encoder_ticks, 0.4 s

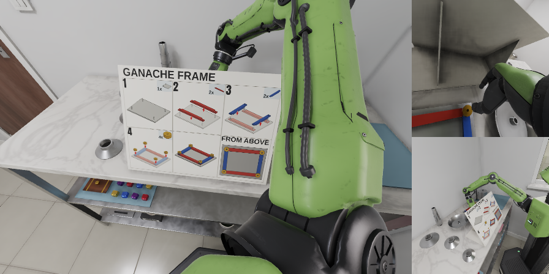R joints -45 139 70 82 60, 475 -374 89, -9 -2 -100, -12 99 -1, 26, tips 15 18 124, 15 75 126, 7 44 74, -10 40 66. Torso joints 555. Base. Head -38 48. Camera 112 -49 448, 53 -41 -74, -62 -79 0
1537,3633,2849,2981,2728,26,15,18,124,15,75,126,7,44,74,-10,40,66,555,0,0,2048,1616,2595

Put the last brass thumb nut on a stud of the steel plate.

1538,3631,2851,2981,2727,26,15,18,124,15,75,125,7,44,74,-10,40,66,555,0,0,2006,1616,2595
